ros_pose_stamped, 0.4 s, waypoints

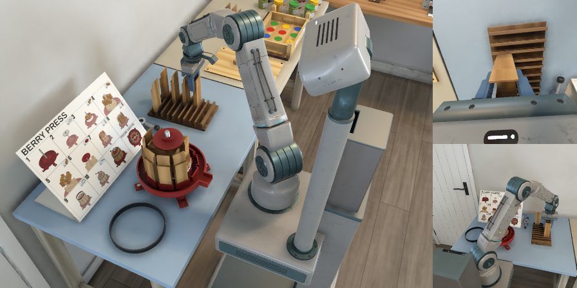R 498 -326 125, 0 0 -100, -4 100 0, 39. Base. Camera -96 795 1146, 28 -62 -73, -91 -40 0
pose: {position: {x: 0.4977, y: -0.3259, z: 0.1248}, orientation: {x: -0.018, y: 1.000, z: -0.002, w: 0.000}}
gripper: {position: 0.0392}
base: {forward: 0.0000, left: 0.0000, turn_left: 0.000}

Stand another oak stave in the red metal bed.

pose: {position: {x: 0.4845, y: -0.3208, z: 0.1848}, orientation: {x: -0.088, y: 0.996, z: -0.002, w: 0.001}}
gripper: {position: 0.0292}
